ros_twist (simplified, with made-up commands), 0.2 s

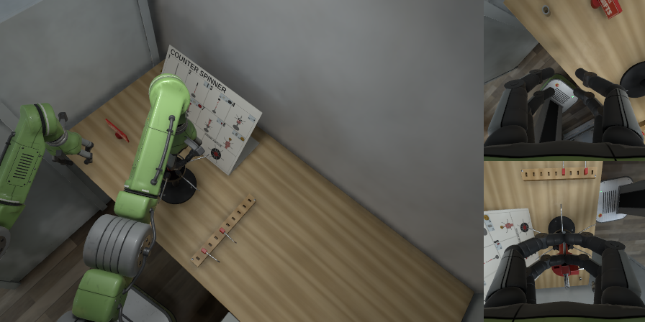R 616 -14 1142, -7 -7 -100, -99 15 6, 0, tips 19 -7 130, 18 7 130, -18 7 130, -18 -7 130. L 485 314 986, 7 6 -100, 64 -77 0, 31, tips 18 24 147, 18 -23 147, -18 -24 147, -18 24 147. Base. Camera 354 -302 1938, 40 17 -90, 54 -84 8

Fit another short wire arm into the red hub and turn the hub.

right_twist: {linear: {x: 0.004, y: 0.025, z: -0.010}, angular: {x: 0.00, y: 0.00, z: 0.00}}
right_gripper: {position: 0.000}
right_thumb: {thumb_x: 0.000, thumb_y: 0.000, thumb_z: 0.000}
right_index: {index_x: 0.000, index_y: 0.000, index_z: 0.000}
right_middle: {middle_x: 0.000, middle_y: 0.000, middle_z: 0.000}
right_ring: {ring_x: 0.000, ring_y: 0.000, ring_z: 0.000}
left_twist: {linear: {x: 0.000, y: 0.000, z: 0.000}, angular: {x: 0.00, y: 0.00, z: 0.00}}
left_gripper: {position: 0.032}
left_thumb: {thumb_x: 0.000, thumb_y: 0.000, thumb_z: 0.000}
left_index: {index_x: 0.000, index_y: 0.000, index_z: 0.000}
left_middle: {middle_x: 0.000, middle_y: 0.000, middle_z: 0.000}
left_ring: {ring_x: 0.000, ring_y: 0.000, ring_z: 0.000}
cmd_vel: {linear: {x: 0.000, y: 0.000}, angular: {z: 0.00}}
